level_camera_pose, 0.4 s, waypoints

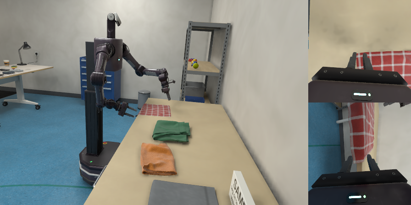R -130 614 1655, 93 36 10, 36 -93 4, 46. L 178 546 1922, 36 93 -5, -14 0 -99, 20. Base. Camera 1417, 2 29 96, 100 -6 0
R468653664593536510536407504046 L544637731536593495486500401020 B500500500

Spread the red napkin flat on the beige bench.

L533633734543590493486500401020
